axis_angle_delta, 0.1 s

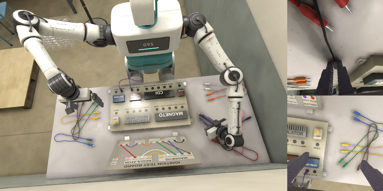R 383 -333 259, 0 0 -100, 0 -100 0, 128. L 440 295 17, -63 -26 -73, 39 -92 0, 10. Base. Camera 653 -1 1017, -37 -6 -93, 6 99 -9

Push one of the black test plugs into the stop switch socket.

left position: 0.0 0.0 1.4; rotation: 0.66 0.18 0.73 0.4; gripper: 0.0
base: 0.0 0.0 0.0
